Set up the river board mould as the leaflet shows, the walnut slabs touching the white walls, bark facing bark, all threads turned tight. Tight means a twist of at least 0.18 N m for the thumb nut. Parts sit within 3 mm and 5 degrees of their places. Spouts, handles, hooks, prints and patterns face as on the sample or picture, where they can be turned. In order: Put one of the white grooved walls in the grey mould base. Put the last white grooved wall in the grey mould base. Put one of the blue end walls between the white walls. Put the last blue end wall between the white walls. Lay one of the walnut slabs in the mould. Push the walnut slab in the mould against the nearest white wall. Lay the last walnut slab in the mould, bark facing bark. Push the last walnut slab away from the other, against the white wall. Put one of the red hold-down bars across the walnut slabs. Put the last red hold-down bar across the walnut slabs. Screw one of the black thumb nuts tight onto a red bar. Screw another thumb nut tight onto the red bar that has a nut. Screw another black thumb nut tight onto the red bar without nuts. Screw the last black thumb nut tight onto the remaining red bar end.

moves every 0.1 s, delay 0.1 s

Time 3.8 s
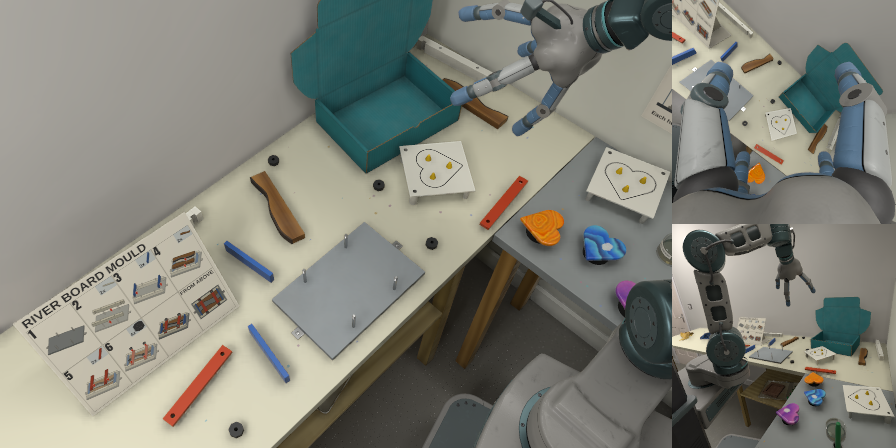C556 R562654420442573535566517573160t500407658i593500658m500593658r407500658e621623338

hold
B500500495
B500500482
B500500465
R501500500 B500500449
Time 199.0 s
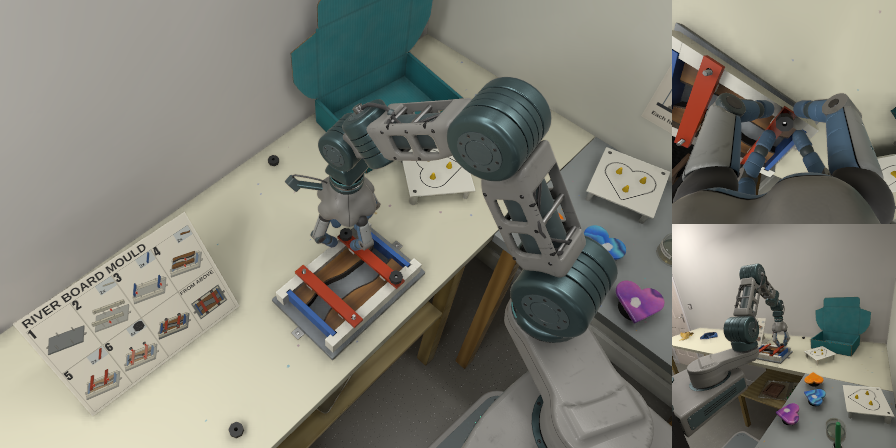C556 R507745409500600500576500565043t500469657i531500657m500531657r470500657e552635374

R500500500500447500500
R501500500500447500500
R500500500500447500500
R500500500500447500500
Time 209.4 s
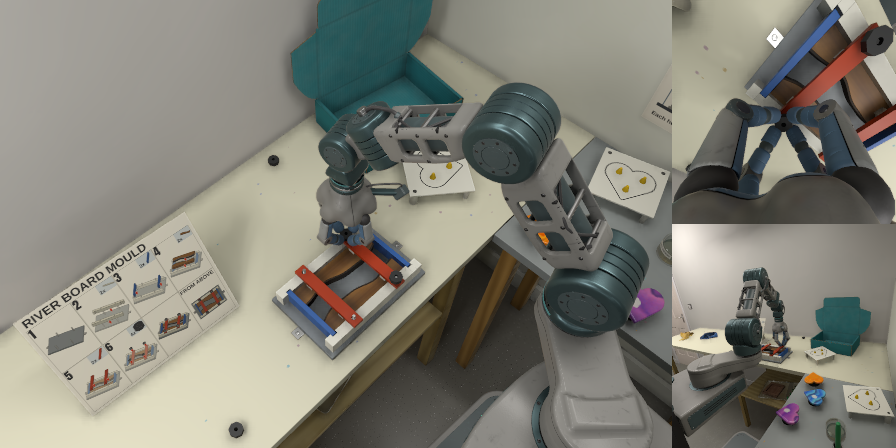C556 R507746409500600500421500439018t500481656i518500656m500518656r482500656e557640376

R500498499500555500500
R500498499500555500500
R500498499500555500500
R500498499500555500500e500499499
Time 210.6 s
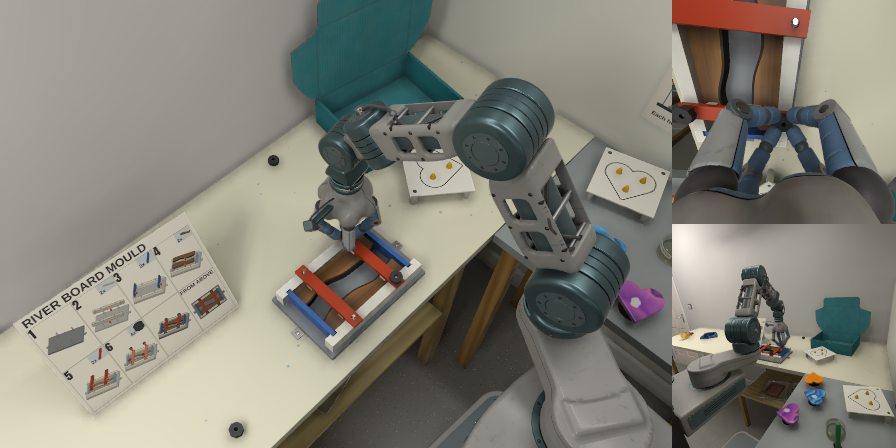C556 R507746409500600500495500600018t500481656i518500656m500518656r482500656e554637375

R500498499500518500500i474499484r525499485
R500498499500518500500i474499484r525499485
R500498499500518500500i474499484r525499485
R500498499500518500500i474498484r525498485
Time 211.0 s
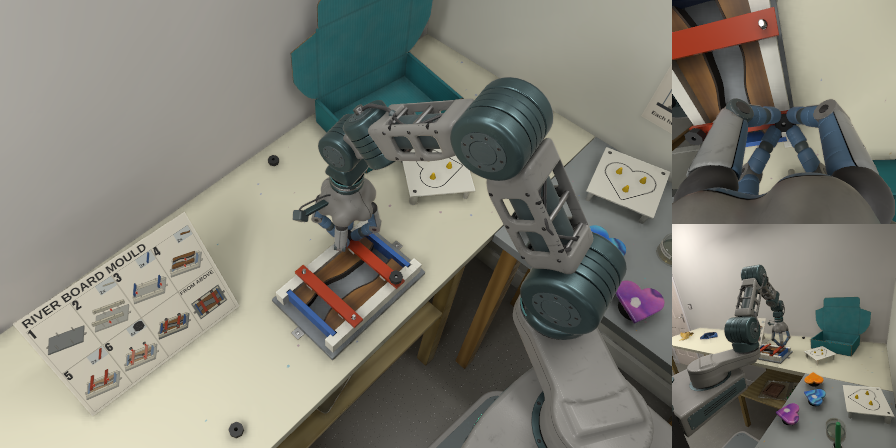C556 R507746409500600500519500598018t500481656i518500656m500518656r482500656e553637375

R500498499500518500500i474498484r525498485
R500498499500518500500i474498484r525498485
R500498499500518500500i474498484r525498485
R500498499500518500500i474498483r525498485
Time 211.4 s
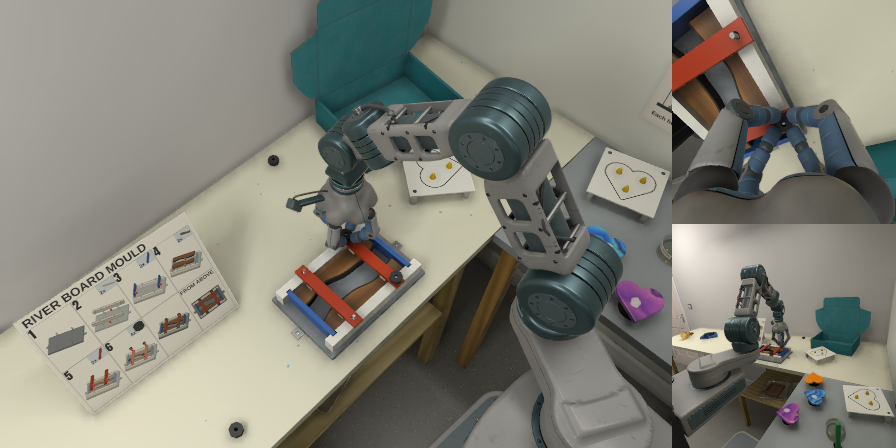C556 R507746409500600500548500588018t500481656i518500656m500518656r482500656e553636375

R500498499500518501500i474498483r525498485e503500500
R500498499500518501500i474498483r525498485
R500498499500518500500i474498484r525498485
R500498499500518500500i474498483r525498485
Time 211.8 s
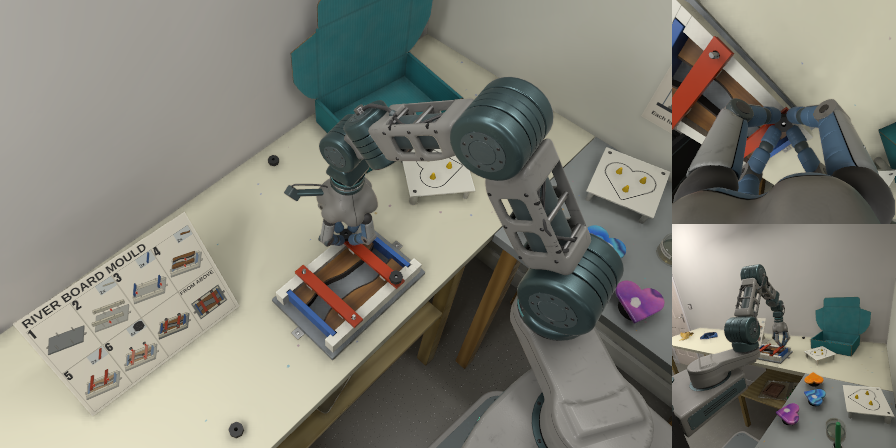C556 R507746409500600500570500571018t500481656i518500656m500518656r482500656e553636375

R500498499500518500500i474498484r525498485
R500498499500518500500i474498484r525498485
R500498499500518500500i474498483r525498485
R500498499500518500500i474498483r525498485
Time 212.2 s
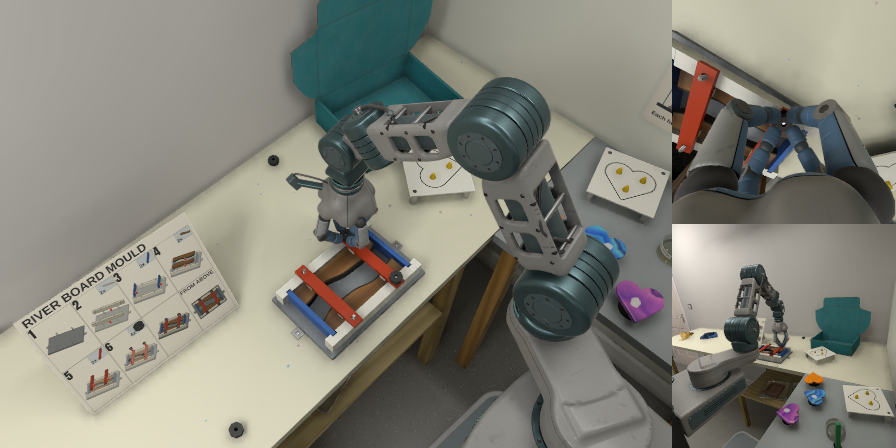C556 R507746409500600501587500550018t500481656i518500656m500518656r482500656e552636374

R499497499500518500500i473498483r525498485
R499497499500518501500i473498483r525498485
R500498499500518501500i473498483r525498485
R500498499500518500500i473498483r525498485
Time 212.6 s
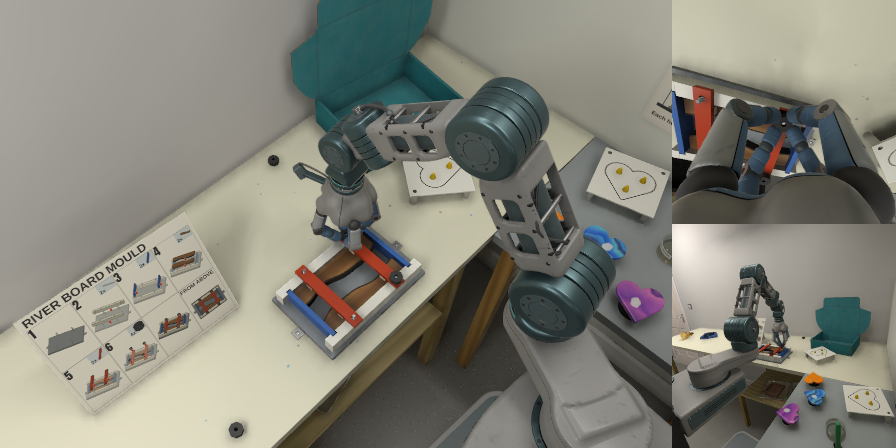C556 R507746409500600500596500528018t500481656i518500656m500518656r482500656e552635374

R499497499500520500500i473498483r525498485
R499497499500528500500i473498483r525498485
R500498499500530500500i473498483r525498485
R500498499500519500500i473498483r525497485
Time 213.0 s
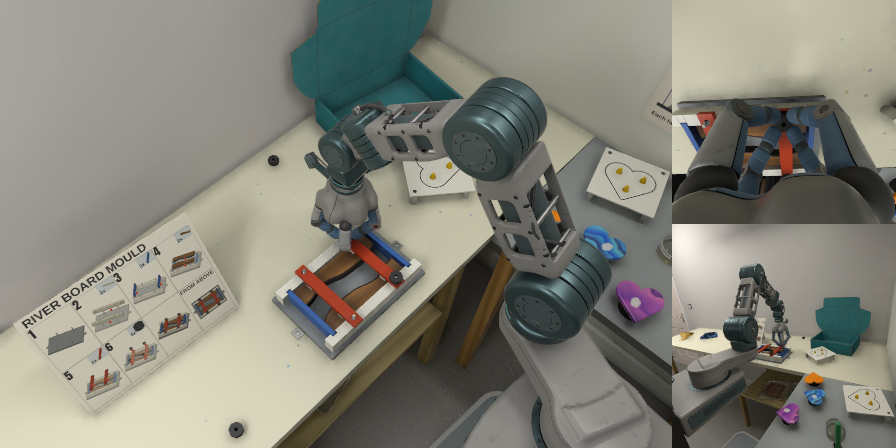C556 R507746409500600500600500495018t500481656i518500656m500518656r482500656e551635373

Ri473497483r525497485
Ri473497483r525497485
Ri473497483r525497485
Rt500510495i482498490m500484491r517498491
R499497499500500501500t500502499i496500498m500496498r504500498
Rt500498500i502500500m500502500r498500500
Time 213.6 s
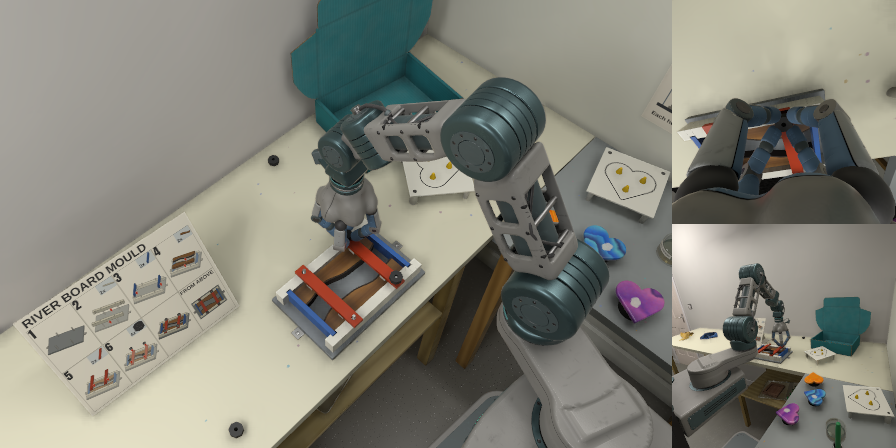C556 R507746409500600500597500478018t500481656i519500656m500518656r482500656e550635373

R500498499500500500500t500497500i503500500m500503500r496500500
Rt500494500i507500500m500507500r493500500
R500499500t500491501i509500500m500510501r491500501
Rt500493501i508500500m500508501
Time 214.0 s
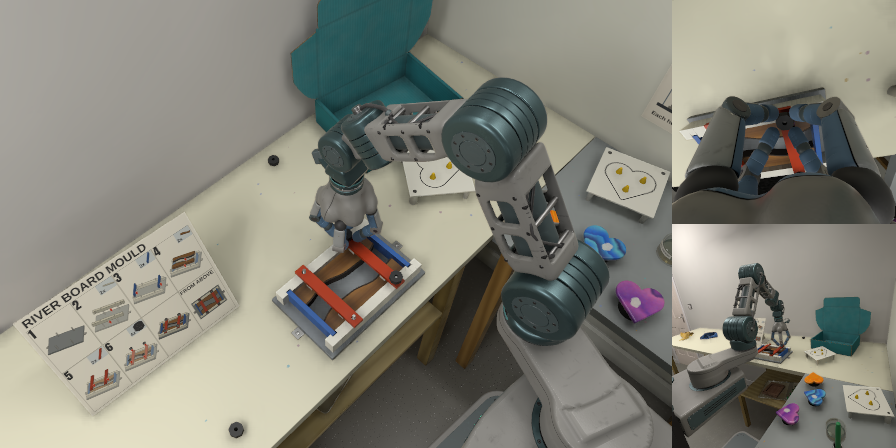C556 R507745408500600500597500477029t500476656i525500657m500524656r476500656e550634373

Rt500496501i504500500m500505501r495500501
hold
hold
hold
R500500501500478500500t500499500r499500500
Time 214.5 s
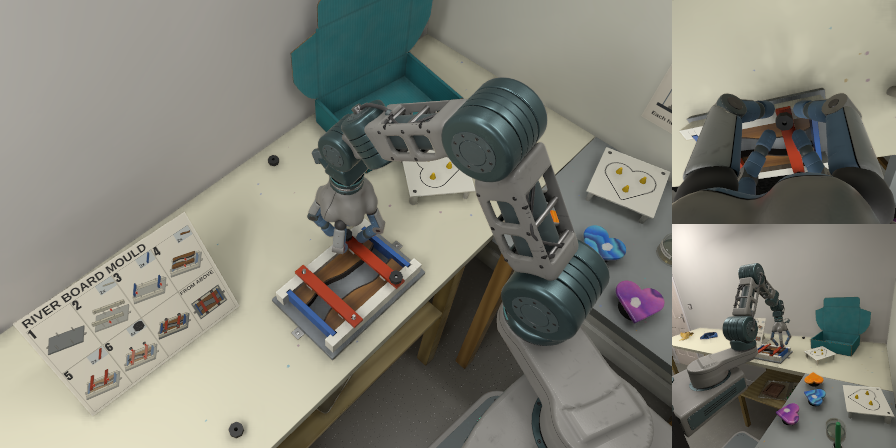C556 R507745409500600500597500477041t500470657i530500657m500530657r470500657e550634373

R500500501500456500500e507503504
R500500500500448500500
R501500500500447500500
R500499499500447500500
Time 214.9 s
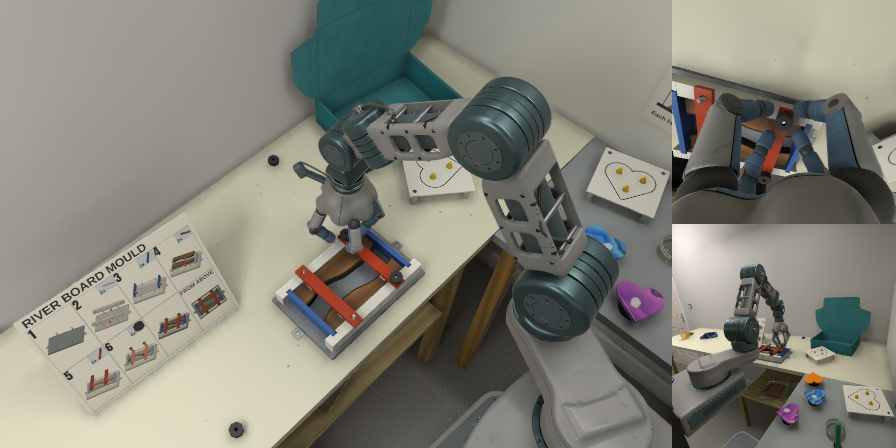C556 R507745409500600500593500536042t500469657i530500657m500530657r469500657e552635374

R500500499500447500500
R501500500500447500500
R500500501500447500500
R500500500500447500500
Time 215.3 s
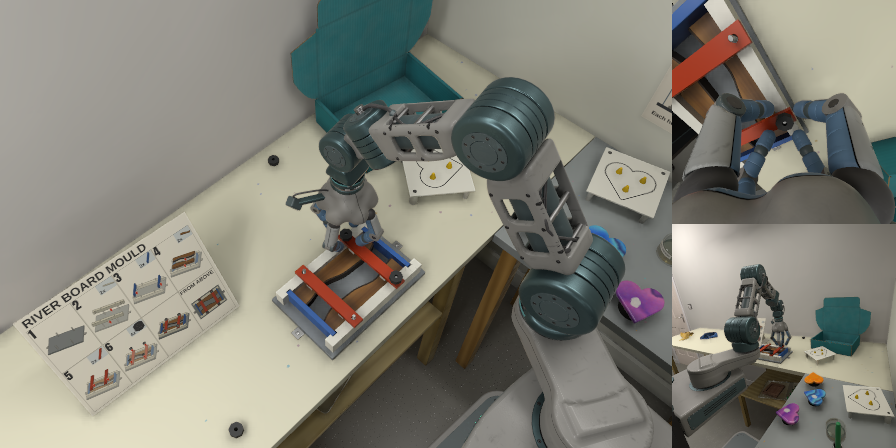C556 R507745409500600500540500592042t500469657i530500657m500530657r469500657e553636375

R500500500500447500500
R500499500500447500500
R500499500500447500500
R500500500500448500500
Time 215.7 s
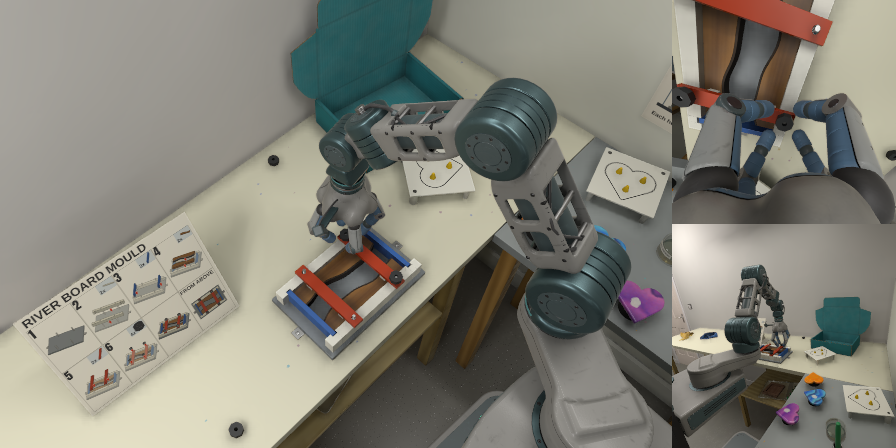C556 R507745409500600500472500596042t500469657i530500657m500530657r469500657e555637375

R500500500500447500500e504505502
R500500500500447500500
R500500500500447500500
R499500500501447500500
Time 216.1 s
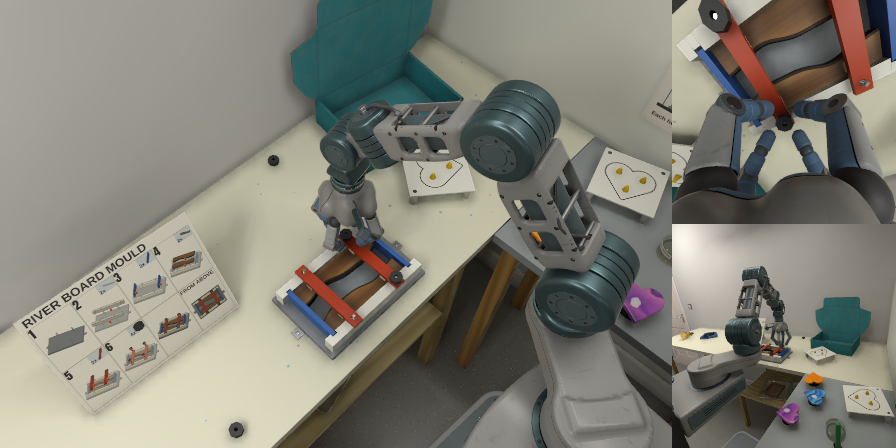C556 R507745409499600500408500540042t500469657i530500657m500530657r469500657e556638376

R500500500501447500500
R501500500500447499500
R500500500500447499500
R500500500500448500500
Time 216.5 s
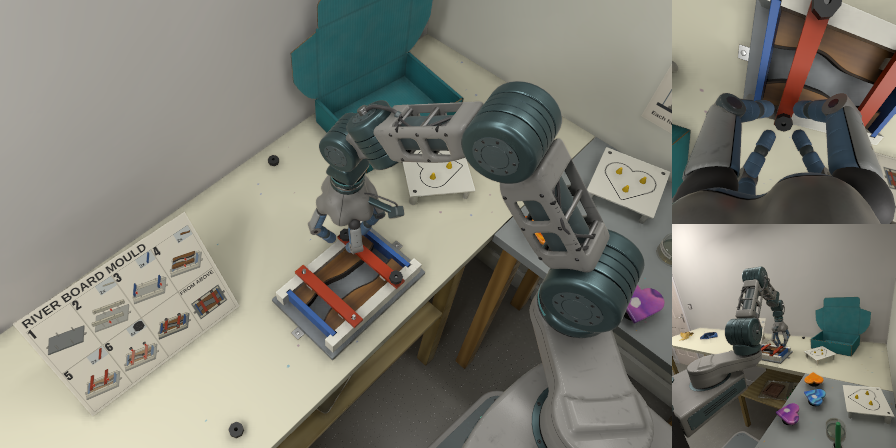C556 R507745409500600500407500463042t500469657i530500657m500530657r469500657e557639376

R500500500500447500500
R500500500500447500500
R500500500500447500500e505505501
R500499500500447500500
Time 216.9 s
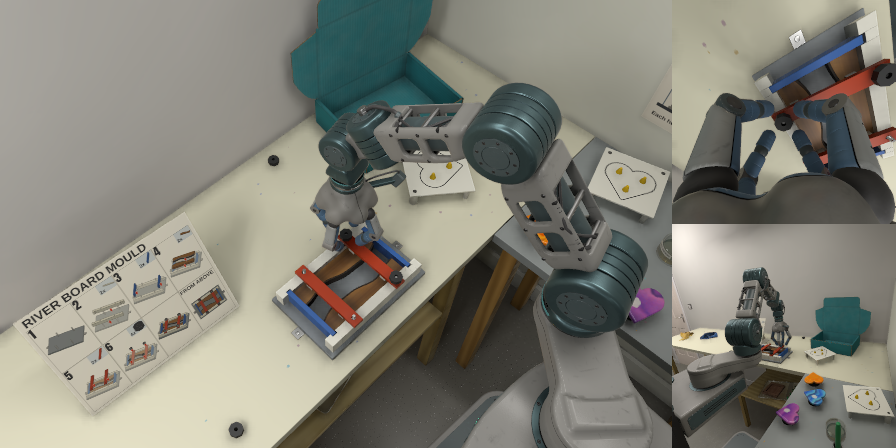C556 R507745409500600500460500408042t500469657i530500657m500530657r469500657e557640376

R501500500500447500500t500505500i495500500m500494500r505500500
R500500500500447500500t500511500i489500500m500488500r512500500
R500500500501451500500t500511500
R500500500501469500500t500502499i498500499m500497499r503500499
